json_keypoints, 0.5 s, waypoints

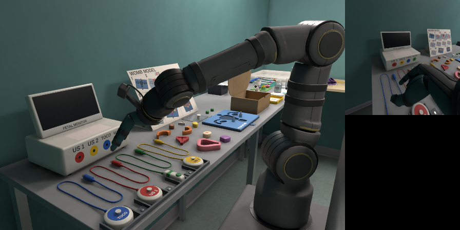R 418 205 180, 43 46 -78, 65 -76 -9, 18, tips 13 15 105, 13 56 105, 5 36 62. Base. Camera -9 642 431, 50 -82 -29, -85 -52 0
{"arm": {"points": [366.6, 150.3, 273.1, 405.8, 219.7, 181.4, 430.6, 190.7, 178.0], "thumb": [13.0, 15.3, 104.7], "index": [13.2, 56.1, 105.3], "middle": [5.2, 36.4, 61.9]}, "base": [0.0, 0.0, 0.000]}

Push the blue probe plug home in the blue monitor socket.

{"arm": {"points": [408.1, 152.0, 229.2, 464.6, 194.2, 130.7, 475.1, 161.9, 128.7], "thumb": [13.0, 20.1, 104.7], "index": [13.3, 58.1, 105.5], "middle": [5.2, 36.6, 61.5]}, "base": [0.0, 0.1, 0.000]}
